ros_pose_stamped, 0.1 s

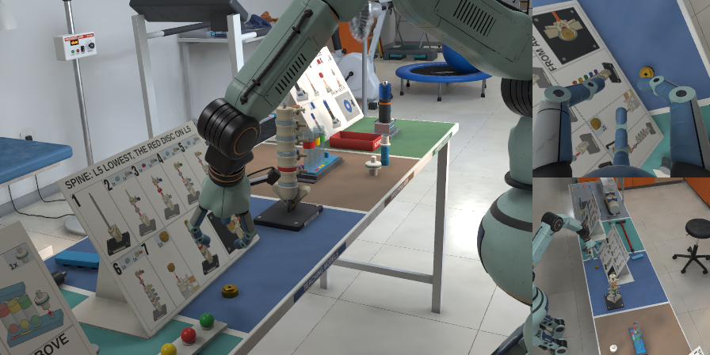R 466 314 124, 32 -33 -89, -33 84 -44, 51, tips 0 -34 147, 29 17 147, -29 17 147. Base. Camera -124 1202 590, 46 -83 -32, -88 -47 -5
pose: {position: {x: 0.4658, y: 0.3142, z: 0.1240}, orientation: {x: -0.201, y: 0.950, z: -0.203, w: 0.125}}
gripper: {position: 0.0511}
thumb: {thumb_x: 0.0000, thumb_y: -0.0336, thumb_z: 0.1467}
index: {index_x: 0.0290, index_y: 0.0169, index_z: 0.1466}
middle: {middle_x: -0.0290, middle_y: 0.0169, middle_z: 0.1465}
base: {forward: 0.0000, left: 0.0000, turn_left: 0.000}

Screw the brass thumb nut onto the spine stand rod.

pose: {position: {x: 0.4660, y: 0.3114, z: 0.0808}, orientation: {x: -0.327, y: 0.901, z: -0.261, w: 0.118}}
thumb: {thumb_x: 0.0000, thumb_y: -0.0333, thumb_z: 0.1465}
index: {index_x: 0.0288, index_y: 0.0167, index_z: 0.1464}
middle: {middle_x: -0.0288, middle_y: 0.0168, middle_z: 0.1463}
base: {forward: -0.0001, left: 0.0000, turn_left: 0.000}
